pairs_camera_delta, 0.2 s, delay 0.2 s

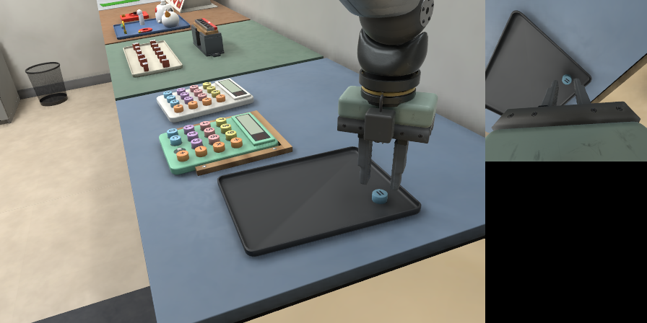R 190 21 572, 10 86 51, 87 17 -46, 30. Camera 369, -10 -86 -51

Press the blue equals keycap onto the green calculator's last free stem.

position x=+2 y=+3 z=+1 rotation rx=+0.0 ry=+0.1 rz=-0.1
